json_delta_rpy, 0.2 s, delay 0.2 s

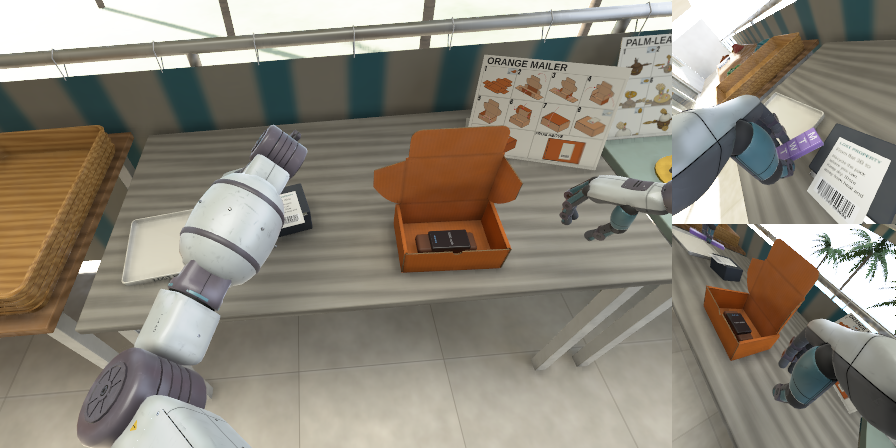R 638 -254 934, 12 7 -99, 83 53 14, 31, tips 22 32 153, 30 84 154, 6 83 154. L 772 475 908, 1 1 -100, -28 -96 -2, 30, tips 22 -34 152, 29 -83 155, 6 -84 154. Base. Camera 167 278 1590, 63 -1 -78, -7 -100 -4

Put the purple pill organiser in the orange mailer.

{"left": {"position": {"x": -10.4, "y": -35.4, "z": 0.6}, "rotation": {"roll": 0.0, "pitch": 0.2, "yaw": -7.8}, "grip": 0.12}}
